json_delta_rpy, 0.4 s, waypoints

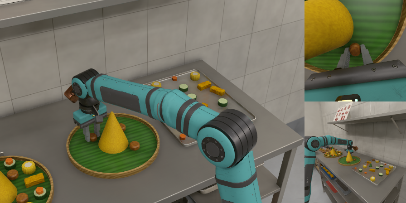R 737 322 26, 0 0 -100, -34 94 0, 31. Base. Camera -423 566 1023, 75 -31 -58, -37 -93 2

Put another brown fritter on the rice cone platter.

{"arm": {"position": {"x": 0.3, "y": -0.2, "z": 0.5}, "grip": 0.40}, "base": {"forward": -0.2, "left": 0.1, "turn_left": 0.0}}
